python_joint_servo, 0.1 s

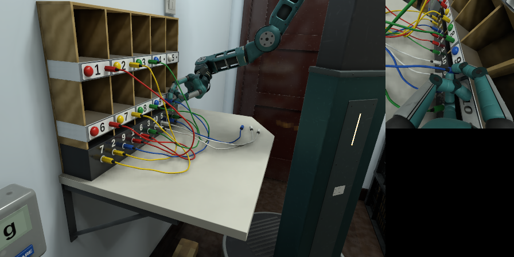R joints -50 18 53 63 -94 -16, 182 461 125, -32 87 -37, 89 41 19, 19, tips 0 30 106, 11 6 151, -10 6 150. Torso joints 801. Base. Camera -675 713 353, 87 -34 -35, -35 -94 4
arm.servo_j([-0.879, 0.313, 0.932, 1.101, -1.640, -0.283])
arm.gripper.move(0.019)
arm.move_thumb(0.000, 0.030, 0.106)
arm.move_index(0.011, 0.006, 0.151)
arm.move_middle(-0.010, 0.006, 0.150)
torso.move(0.801)
base.move(0.000, 0.000, 0.000)

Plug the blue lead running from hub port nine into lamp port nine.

arm.servo_j([-0.876, 0.339, 0.891, 1.100, -1.628, -0.296])
arm.move_index(-0.009, -0.005, 0.137)
arm.move_middle(0.011, -0.006, 0.135)
